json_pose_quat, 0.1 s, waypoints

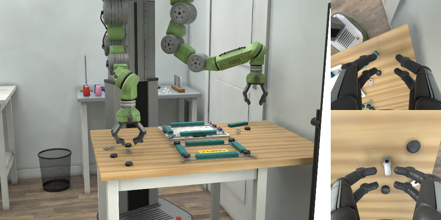R 446 -349 31, 0 1 -100, -41 -91 -1, 33, tips 18 -25 130, 18 24 131, -18 25 131, -18 -25 130. L 414 392 117, 0 0 -100, 71 71 0, 41, tips 19 29 147, 18 -28 147, -18 -28 146, -18 29 146. Base. Camera 1862 -1165 509, -80 56 -20, 57 82 0
{"right": {"position": [0.446, -0.349, 0.031], "rotation": [0.003, -0.977, 0.211, -0.002], "gripper": 0.033, "thumb": [0.018, -0.025, 0.130], "index": [0.018, 0.024, 0.131], "middle": [-0.018, 0.025, 0.131], "ring": [-0.018, -0.025, 0.130]}, "left": {"position": [0.414, 0.392, 0.117], "rotation": [0.000, -0.384, -0.924, 0.001], "gripper": 0.041, "thumb": [0.019, 0.029, 0.147], "index": [0.018, -0.028, 0.147], "middle": [-0.018, -0.028, 0.146], "ring": [-0.018, 0.029, 0.146]}, "base": [0.000, 0.000, 0.000]}

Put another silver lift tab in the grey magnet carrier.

{"right": {"position": [0.447, -0.359, 0.007], "rotation": [0.003, -0.981, 0.194, -0.001], "index": [0.018, 0.024, 0.130], "middle": [-0.018, 0.024, 0.131], "ring": [-0.018, -0.024, 0.130]}, "left": {"position": [0.414, 0.393, 0.116], "rotation": [-0.002, -0.382, -0.924, 0.001], "gripper": 0.042, "index": [0.018, -0.029, 0.147]}}
